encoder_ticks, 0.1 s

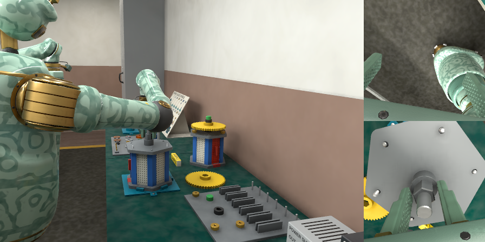R joints 86 3 -62 70 120 -140 -93, 557 -11 204, 0 0 -100, -44 90 0, 35. L joints 149 80 -117 118 156 -134 87, 382 399 322, 0 1 -100, 0 -100 -1, 110. Torso joints 268. Base. Camera -184 -834 487, 74 65 -20, 66 -75 1
3023,2087,1343,2847,3410,453,986,35,3746,2960,718,3388,3826,526,3043,110,268,0,0,2048

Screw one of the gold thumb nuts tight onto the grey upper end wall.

3070,2088,1329,2839,3470,436,1009,35,3746,2960,718,3388,3827,525,3043,110,268,0,0,2048
